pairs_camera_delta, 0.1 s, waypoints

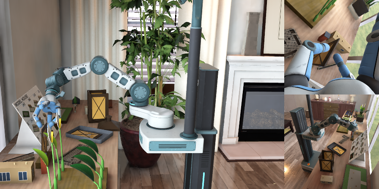R -453 141 1395, 1 79 -61, -99 -6 -9, 21, tips 0 -21 158, 124 0 139, 0 19 157, -124 0 138. Base. Camera 673, 3 -97 -24

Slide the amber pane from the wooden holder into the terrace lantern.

position x=-1 y=+11 z=+3 rotation rx=+0.1 ry=+0.1 rz=+0.0 grip=-21 thumb thumb_x=+0 thumb_y=+11 thumb_z=-6 index index_x=-2 index_y=+0 index_z=+2 middle middle_x=+0 middle_y=-16 middle_z=-8 ring ring_x=+3 ring_y=+0 ring_z=+2 | base forward=+0 left=+0 turn_left=-0.1
